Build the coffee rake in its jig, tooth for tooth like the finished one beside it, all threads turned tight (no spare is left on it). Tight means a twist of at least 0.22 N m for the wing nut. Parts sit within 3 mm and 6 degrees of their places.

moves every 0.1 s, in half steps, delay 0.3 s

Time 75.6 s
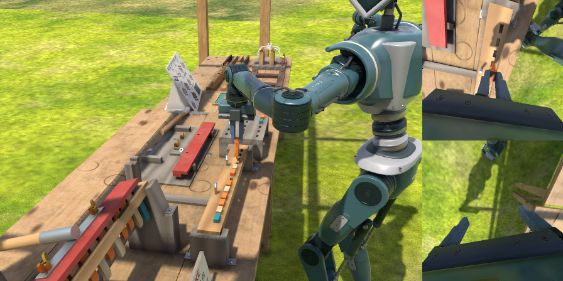C525 R654611666500600500401500487110e726577653 L517633525501600501598500478013e544579455

L498506501498500501500
L498512501
L500518500
L500526500
L500544500
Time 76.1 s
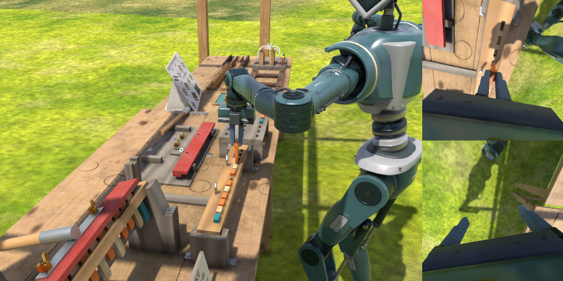C525 R654611666500600500401500487110e726577653 L517635525500600500597500478013e544579455

L500558500
L500560500
L500554500
L500532500
L500512500
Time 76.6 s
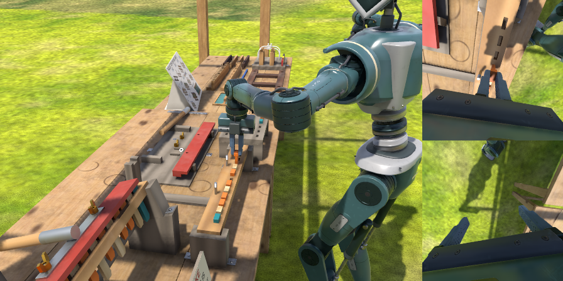C525 R654611666500600500401500487110e726577653 L517646525500600500598500478013e543578456

hold
hold
L500502500500500500513
hold
hold
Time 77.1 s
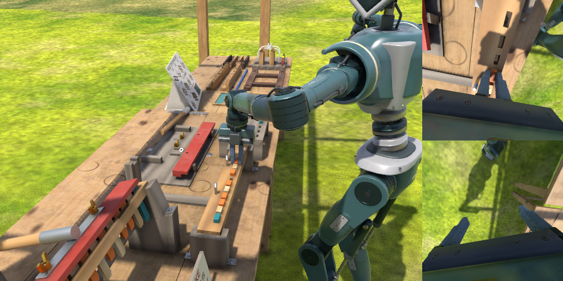C525 R655611666500600500401500487110e726577653 L517651525500600500597500478013e542578457

L500500500
L500498500
L500486500
L500468504
L501438521
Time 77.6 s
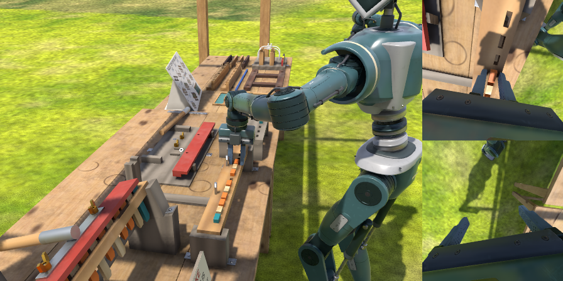C525 R655611666500600500401500487110e726577653 L517651525500600500597500478026e542578457

L502420546
L501442589
L501478623e408460604
L501500640e406454628
L501504642502500499500e421456640
